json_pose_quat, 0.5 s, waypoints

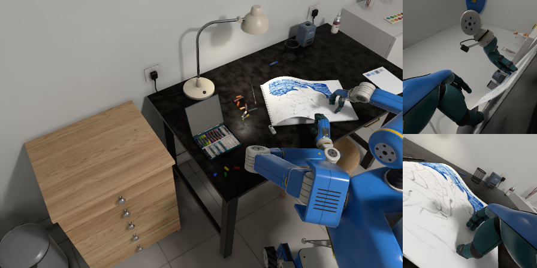R 702 -125 25, 1 17 -98, 100 0 1, 46, tips 15 16 125, 21 77 125, 4 77 125. L 577 19 59, 85 10 -52, -53 18 -83, 33, tips 15 -14 124, 16 -81 126, 6 -44 74. Base. Camera -471 628 1252, 65 -5 -75, -9 -100 -2
{"right": {"position": [0.702, -0.125, 0.025], "rotation": [0.056, -0.705, -0.704, -0.066], "gripper": 0.046, "thumb": [0.015, 0.016, 0.125], "index": [0.021, 0.077, 0.125], "middle": [0.004, 0.077, 0.125]}, "left": {"position": [0.577, 0.019, 0.059], "rotation": [0.402, -0.579, 0.653, -0.277], "gripper": 0.033, "thumb": [0.015, -0.014, 0.124], "index": [0.016, -0.081, 0.126], "middle": [0.006, -0.044, 0.074]}, "base": [0.000, 0.000, 0.000]}

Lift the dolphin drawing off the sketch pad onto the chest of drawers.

{"right": {"position": [0.701, -0.123, 0.021], "rotation": [0.059, -0.705, -0.705, -0.058], "gripper": 0.048, "thumb": [0.015, 0.016, 0.124], "middle": [0.005, 0.082, 0.127]}, "left": {"position": [0.579, 0.019, 0.057], "rotation": [0.402, -0.580, 0.653, -0.275], "gripper": 0.034, "thumb": [0.015, -0.013, 0.124]}}
